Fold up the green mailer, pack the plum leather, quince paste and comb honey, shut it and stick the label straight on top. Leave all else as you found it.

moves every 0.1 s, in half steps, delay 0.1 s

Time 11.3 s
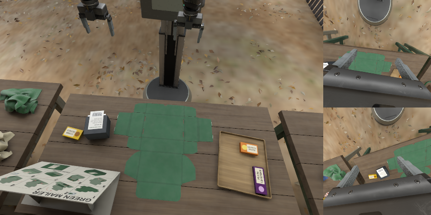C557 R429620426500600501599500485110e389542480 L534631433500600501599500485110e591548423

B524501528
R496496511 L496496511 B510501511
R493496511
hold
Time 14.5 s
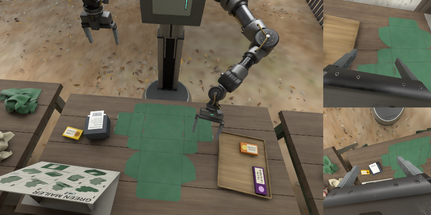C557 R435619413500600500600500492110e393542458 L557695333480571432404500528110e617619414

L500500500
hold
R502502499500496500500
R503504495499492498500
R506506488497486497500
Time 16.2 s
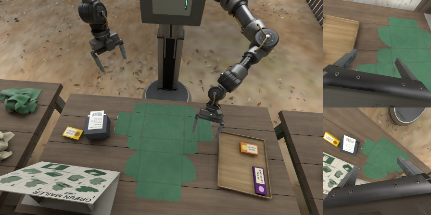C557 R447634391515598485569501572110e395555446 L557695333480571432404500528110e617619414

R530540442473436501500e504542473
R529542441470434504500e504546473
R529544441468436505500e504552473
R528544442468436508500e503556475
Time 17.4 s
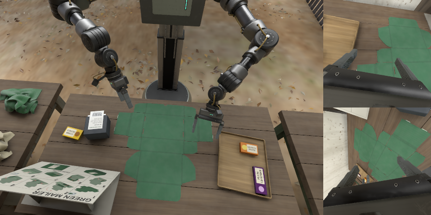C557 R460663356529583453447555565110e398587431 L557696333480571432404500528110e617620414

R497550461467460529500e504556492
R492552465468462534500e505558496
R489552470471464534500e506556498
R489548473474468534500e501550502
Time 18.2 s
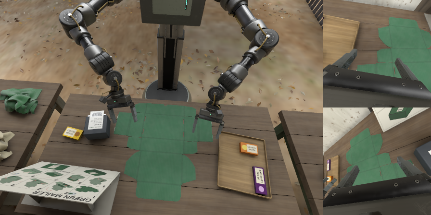C557 R456683343520574436406533509110e400608430 L557695332480571432404500528110e617619414

R482536491487482528500e504536505
R484532493489484527500e504532505
R483530495490486523500e502530506
R486526499492488519500e501522504
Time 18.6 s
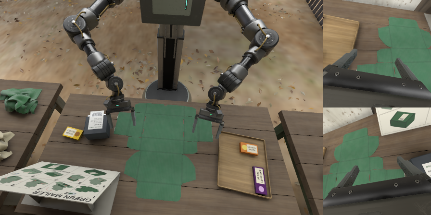C557 R452691341514572432401513494110e401616431 L557696333480571432404500528110e617619414

R487520497494492518500e503518503
R490518498496494514500e503516503
R494512499498496510500e503512503
R496506501
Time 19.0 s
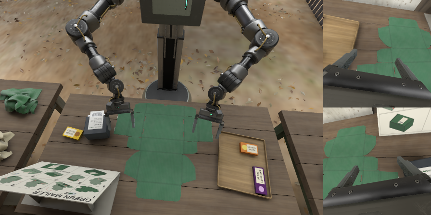C557 R450695341510571430401502488110e402620431 L557695333480571432404500528110e617619414

R498502501500498503500
hold
hold
R501516494499500498460 L499518496500500500460
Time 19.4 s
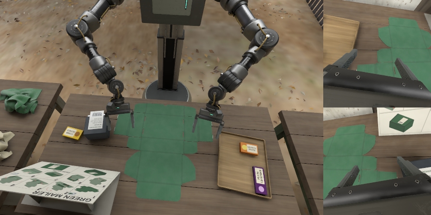C557 R449696341509571430401500487110e402621432 L557696333480571432404500528110e617619414

R501534492499500498460 L499536493500500500460
R500546490500500500460 L498546491500500500460
R498546488500500500460 L500544490498500501460
R498546491500500500460 L498544488498500501460
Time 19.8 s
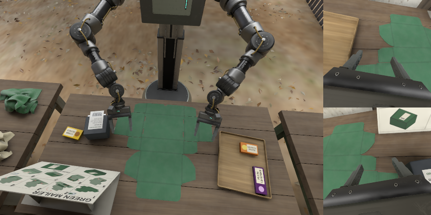C557 R449702339510571430401500487076e404624431 L556702331480571432404500528074e614623414

R499544493498502501460 L500544490499500498460
R499542493498502501460 L498544491499500498460
R499544493500500500460 L498544494500500500462
R498544494 L499544496
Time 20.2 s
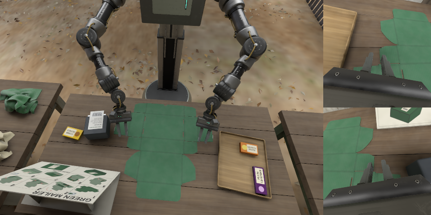C557 R449712337509571430401500487018e409630431 L556712329480571432404500528017e609629414

R500544497 L500544497
R501532502 L500534500
R503520503 L498520504
R503512503 L498512504
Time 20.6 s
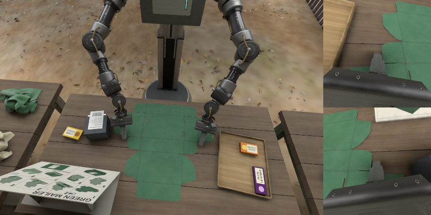C557 R449719337509571430401500487000e414636431 L556720328480571432404500528000e605635415

R502512509 L496510508
R508508535 L496508537
R513508570 L495508571
R513508592 L500508592
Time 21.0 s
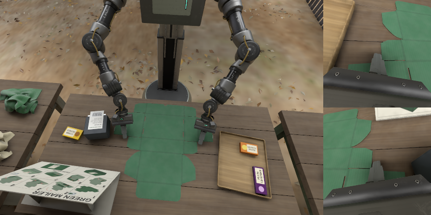C557 R450720340509569429401500488000e413637432 L555720332480569431404500528000e606636416

R511508599 L504508600
R510508595 L504508597e552498523
R510508592 L503508593e549498522
R510508592e459500528 L504508591e544500523
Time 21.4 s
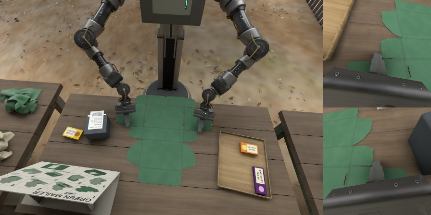C557 R452720359508570429401499488000e401637439 L557720351481569431404501528000e618635421

R510508592e466500528 L504508591e539504525
R510508582 L504508584e532504523
R507508566 L502508566e521504516
R506508539 L500508538
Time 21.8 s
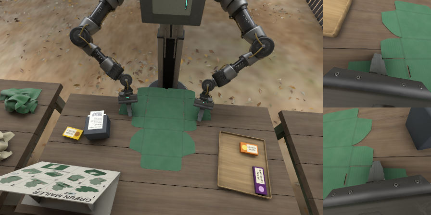C557 R453720375508569428401499488000e394637445 L558720368480569430404501528000e627636426

hold
L498508507
L498508504503500500500
hold
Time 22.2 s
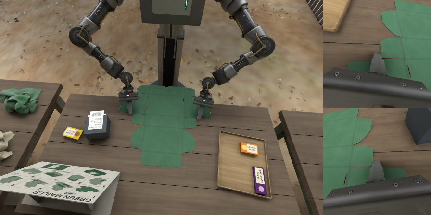C557 R454720378509570429401500488000e392637446 L558720370480570431404500528000e629636427

hold
R517478505515480506500 L503498497502510496500
R533452509528460513540 L507488489502520493500
R568448517534452516540 L506482479499524493500
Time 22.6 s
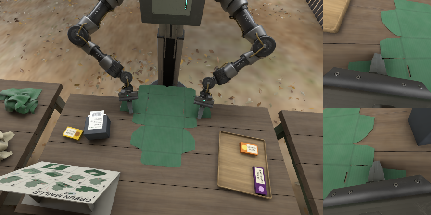C557 R455718379512574434402498479000e392636446 L559720370479570432405502531000e629635427

R600470535536452520540e571444422 L501484476499526493500
R626486545535450518540e603462417 L494490474499526493500
R618496544535452521540e615466423 L502498465498524491500
R617500547535452521540 L503502462498524491500
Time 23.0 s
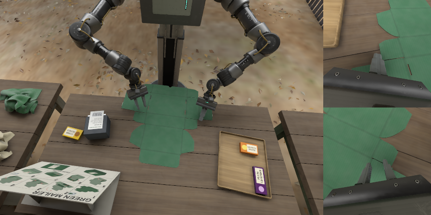C557 R474712385520589459415495447041e403624432 L560718365472571435412508547000e630630425

R614502549534456519540 L501502466499522493500
R607516553524466514540 L502500480499514496500
R597532553516476510533 L501500494
R557534536509488505500
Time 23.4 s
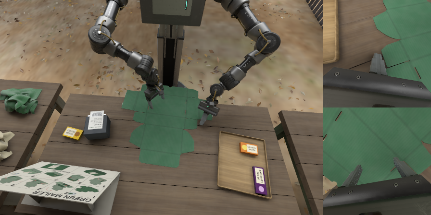C557 R497715395517597483434499425098e428621421 L560718359467572439419512557000e629628423

R521526514
R498520501
R497516500
R499512498
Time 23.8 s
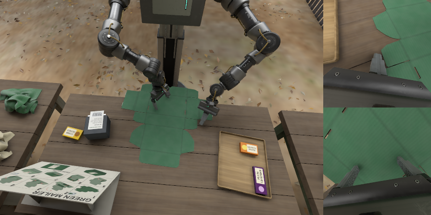C557 R502720398516598487437500423110e437625420 L560718359467572438419512557000e629628423

R500512500
R500518500
R500526500
R500528500
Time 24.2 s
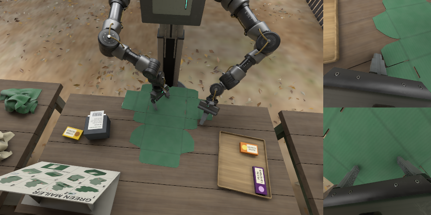C557 R502721398516598486436500423110e437626420 L560717360467572438419512557000e628628423

hold
hold
hold
hold
L501504494
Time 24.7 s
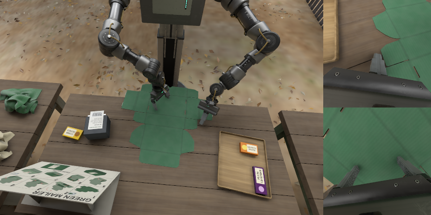C557 R502721398516598487436500423110e437626420 L560718360467572438419512557000e628628423

L501506492
hold
hold
hold
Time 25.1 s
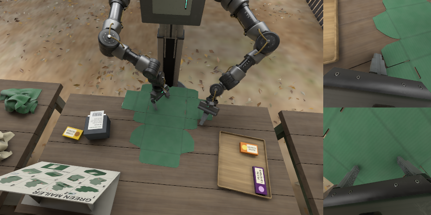C557 R502721398516598487436500423110e438626420 L560718359467572438419512557000e628628423

R500524500490500500500
R500522500481500502500
R502520499475500504500
R502518499474500506500
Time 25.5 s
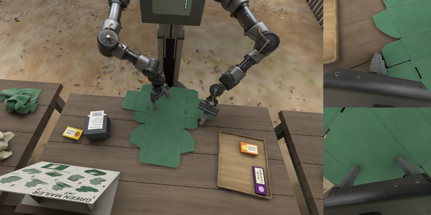C557 R502720398516597480436495423110e436626421 L560718359467572438419512557000e628628423

R502518499471500505500
R500518497474500506500 L499504496
R500520497481500505500 L488504489500506500500
R500524497491500505500 L479502484500512500500
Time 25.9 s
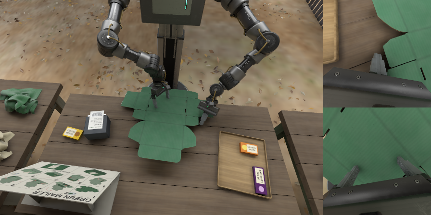C557 R502719398515592465437481425110e435627421 L560718359467572438419512558000e628628423

R501526494501500504500 L475484492500510500500
R501528494510500502500 L477468506503506500500
R501530494514500501500 L470460511503504500500
R500532497518500501500 L456466512506506501500
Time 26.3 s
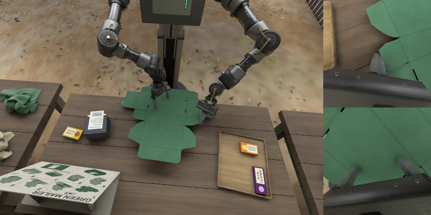C557 R502719398515594469437485424109e436627421 L556713359464572441423512562000e627626422

R500532497520500499500 L438476512510510500500
R500532497518500501500 L427486508513512500500e454480468
R500530500513500503500 L421492507513512500500
R500528500505500503500 L424500510514512499500
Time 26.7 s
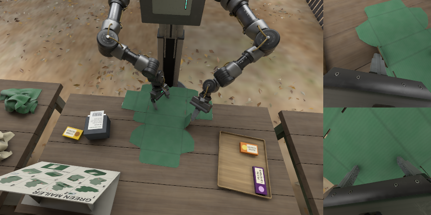C557 R502721398518597485437500423109e436627421 L543708361460575448427508568000e622622417

R500528500501500502500 L425512512514512499500
L428526509512512498500
L441538507512510498500
L457542504510508500500
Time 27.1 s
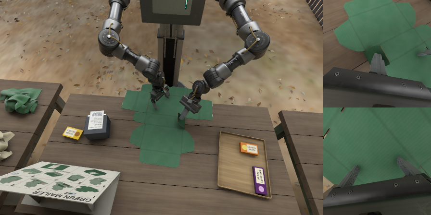C557 R502721398517598486437500423109e437626420 L528711364457580458433503574000e610622412

L472542500506506501500
L483542498503502500500
L492528496
L500508497
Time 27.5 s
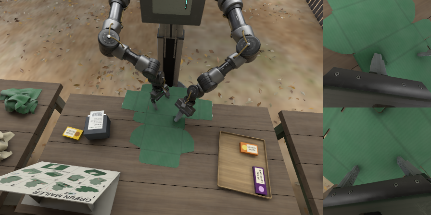C557 R502721398517598486437500423109e437626420 L523718365456581462435500576000e602627411

L515470496501500502500
L533428496502498506500
L552402507500492516500e590438512
L561410528499488521500e608454531
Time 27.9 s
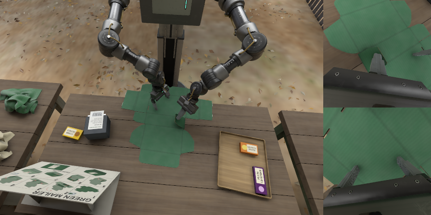C557 R502721398517598486437500423109e437626420 L527708365454580462434498575000e607623411

L562442555500488523500
R500524500 L562474576500488523500
R500510500 L560496593500488523500
R500496497501502502460 L555504600500488523500
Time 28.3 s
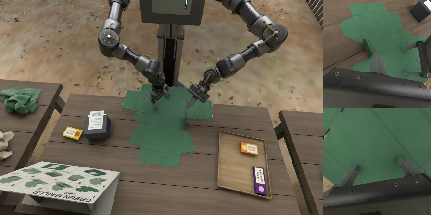C557 R502721398517598486437500423109e437626420 L539698378446572457429488569000e629618420

R502492490503512503460 L537510606499488524500
R506494482503524503460 L519518613499488524500e557554580
R508500478505532503460 L502524617499486524500e536566574
R508504475505534503460 L491528616500486523500
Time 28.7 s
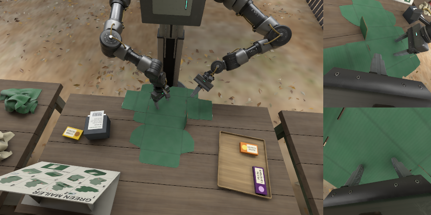C557 R503720395513598487428500430074e440626420 L546700399439563452426476563000e645626437

R507504474507532505460 L484532613500488523500
R507502474507532505500 L483534609499488524500
R508502475505532506500 L483536609499488524500
R508504478504530505500 L485544605499486524500e479592582
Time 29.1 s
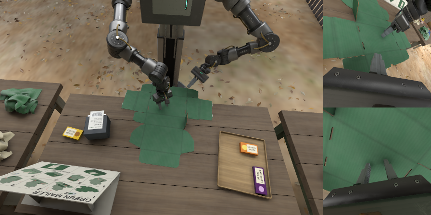C557 R505720390507599489414501449032e448627420 L543706422434553447426464556000e648643452

R504508486503518503500 L481564582498486523500
R501514494 L478588556498486523500
R499522498500502500500 L471600521499486524500
R499530498 L463596489499488521500
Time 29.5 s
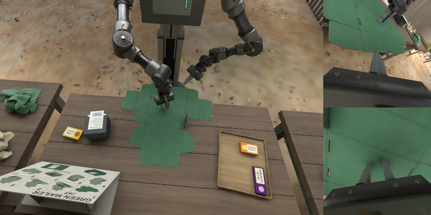C557 R506721388504599490409500459030e454627420 L539721438432541440428452550000e642661467

R499534498 L445564452500494513500e428550484
R499534498500500500500 L435528429e438528458
L453506442
L481502474
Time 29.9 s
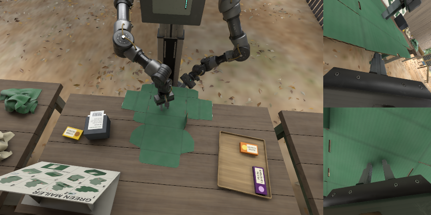C557 R506721388504599490409500459030e454628420 L528731429431534437430447548000e628672466

hold
hold
hold
hold
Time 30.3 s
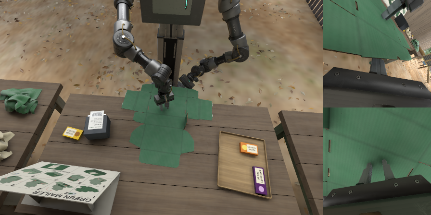C557 R506721388504599490409500459030e454628420 L527731428431535437430447547000e626673464

L501502494
hold
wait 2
L503468497
L504436499502502499500
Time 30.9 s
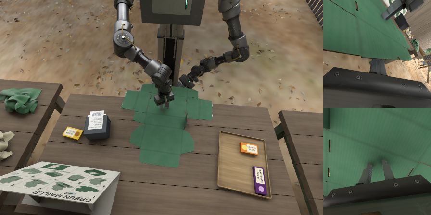C557 R506721388504599490409500459030e454628420 L527731428431535437430447547000e626672464

L506422488503506497500
L504422473505508496500
L511432453506510495500e538436446
L518444439506512495500e539424437
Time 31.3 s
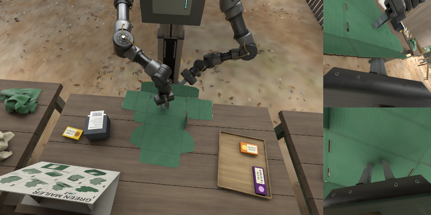C557 R506721388504599490409500459030e454628420 L528715426429539441430448549000e633665460

L524460424505512493500e534420437
L522478416505512493500
L517502409505510496500
L516514418
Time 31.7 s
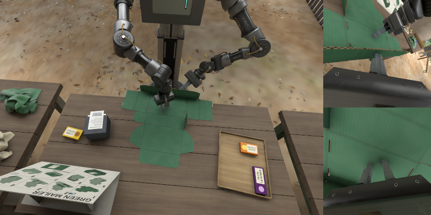C557 R506721387504599490408500460030e454628420 L532708413426544449433449553000e639651448

L515508480500498500500
L519496546497492503500
L536508579497488505500
L556528573495486507500e529530574
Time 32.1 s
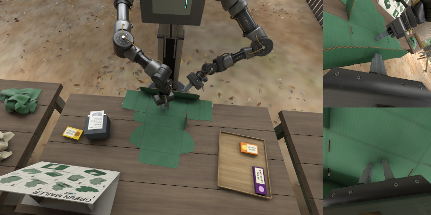C557 R506721387504599490408500460030e454627420 L535708414426543447432448553000e641648448

L574540531495490507500e530506553
L585542493497498505500
L588540472
L584536473500502503500
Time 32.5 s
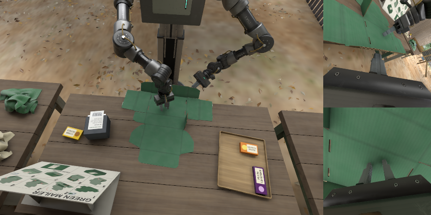C557 R506721387504599490408500460030e454628420 L551715419428538443432448551000e648650459

L555524482
hold
hold
L498504494
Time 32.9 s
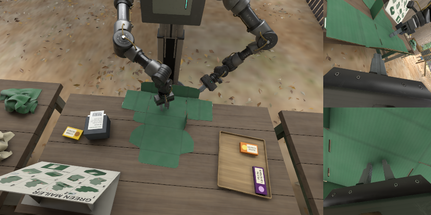C557 R506721387504599490408500460030e454628420 L560719417427537443433447552000e652647461

hold
L500494477
L500478449500502500500
L493468431502504496500
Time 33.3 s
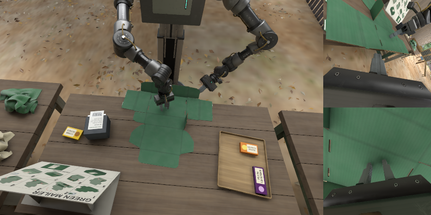C557 R506721387504599490408500460030e454628420 L560718415427537443433447552000e652646461

L483472434506508488500e498460450
L464476446511510481500
L446478456512512477500
L432480473514514473500
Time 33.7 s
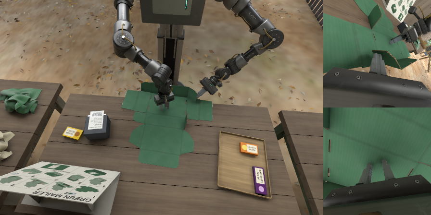C557 R506721387504599490408500460030e454628420 L555712403428546449431451553000e651639452

L421486492515516470500
L419492511513518469500
L429500529513516469500
L443510541513514472500
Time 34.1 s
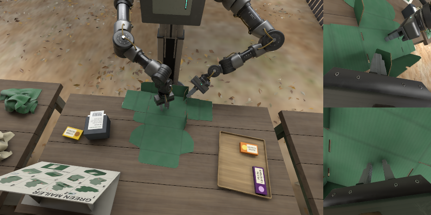C557 R506721387504599490408500460030e454628420 L539709404434565461428461558000e642634438

L454520548512512477500e440492445
L465530546510510484500
L476538540
L487534526
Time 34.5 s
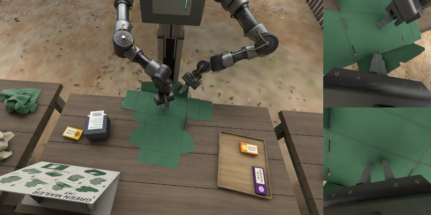C557 R506721387504599490408500460030e454628420 L530712414442576471427468561000e631633427

L494522512
L509490495
L531452485500502497500
R493514503495500494470 L548426489501506492500
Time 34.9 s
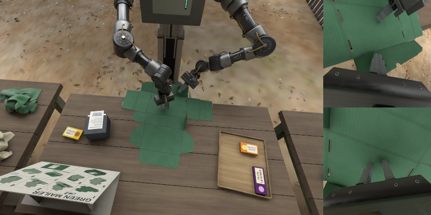C557 R506721387504599490408500460030e454628420 L531713416442576471427468561000e630636428

R484476505487504484500 L550422508502516483500
R461448516481508477500e368482502 L537430514501524476540e494398464
R441434529477510472500 L514440504500526472540
R425444548477510472500 L491452482500526469540
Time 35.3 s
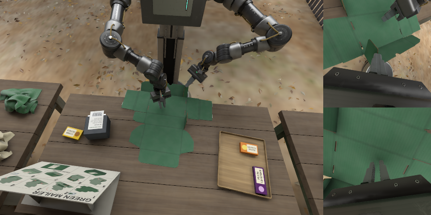C557 R501715389514597480407506463007e440626420 L540698417449583478432476569000e635618424

R419458555479510471500 L469466453500526469540
R419468555480510472500 L453484432500524469540
R419472555480510472500 L439498431502524470540
R419474563479510474500 L431512437502526470540
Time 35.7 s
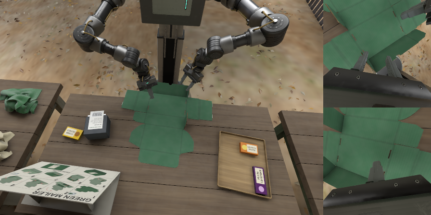C557 R485706400530588464407519468000e408627430 L533692407464592485442490581058e617602411

R421480571477510472500 L430524448500526472540
R429488581477510472500 L436546459498522476530
R440498585477510472500 L453570474499512486500
R451508589477510472500 L472592484499506493500e438558499
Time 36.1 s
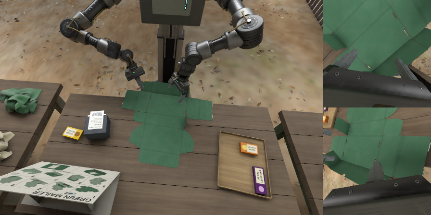C557 R470702415542575449410532471000e380634458 L519699397480597490455499589110e589599404

R457516586476510473500e452540660 L489606493e458570506
R471528572474512475500e481544626 L496594498
R491546549473512473500e512560585 L498562501
R516566520475512472500 L500532500
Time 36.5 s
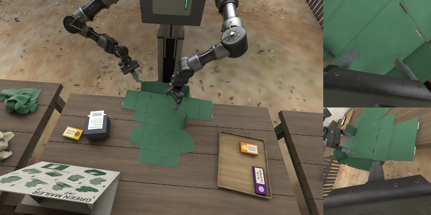C557 R464707431550557435415544472000e370643488 L516717396482598491456500590110e579612405

R539578494476512473500 L502518499
R541566487481510479500 L503516500
R524536491 L503514500
R506508498496502498500 L501516502
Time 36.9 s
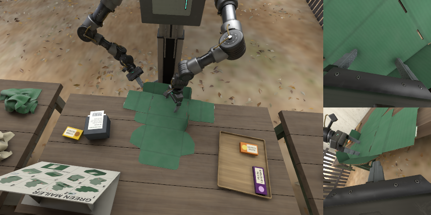C557 R470720431553538424420553471000e381660495 L516721396481598491456500590110e579615406

R500502500 L501524502
L501528502
hold
hold
